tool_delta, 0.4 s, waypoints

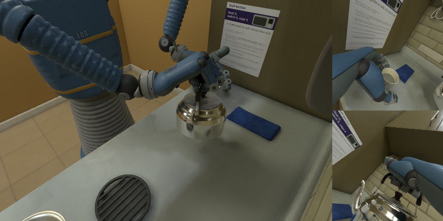R 169 345 475, 85 48 -21, 51 -86 7, 0, tips 90 159 124, 40 74 91, 9 70 86, -22 66 75. L 180 505 713, 20 59 -78, -97 0 -25, 112, tips 26 -5 198, 42 -143 200, 12 -143 200, -19 -65 106. Camera 563, -4 66 75, 100 6 0

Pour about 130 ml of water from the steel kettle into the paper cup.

R413463457502492513500t500500500i500502499m500502499r499502499 L501500500500500500504t500501500i500498500m500498500r500500500
